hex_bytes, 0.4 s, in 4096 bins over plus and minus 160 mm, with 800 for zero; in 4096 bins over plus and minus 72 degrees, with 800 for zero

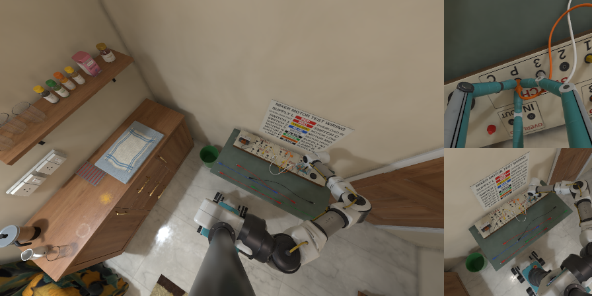R 628 1167 351, 2 100 5, -22 -4 97, 7, tips 0 -9 198, 9 5 199, -10 6 199. Base. Camera 1992, 0 91 42, 100 0 0

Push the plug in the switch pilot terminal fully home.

8157FE5EB800800800D6B8007C280085B83080C7AD83280A800800800
